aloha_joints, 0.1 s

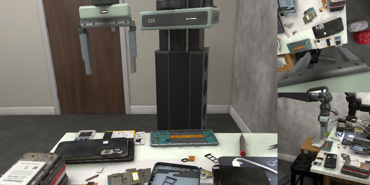R joints -7 226 0 -90 -15, 790 86 194, 0 0 -100, 37 -93 0, 97. Torso joints 755. Camera 1273 392 303, -86 -42 -29, -42 91 -5
[-0.114, 0.226, 0.003, -1.573, -0.267, 0.88, 0.755]

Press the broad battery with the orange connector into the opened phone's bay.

[-0.115, 0.225, 0.004, -1.573, -0.266, 0.88, 0.726]
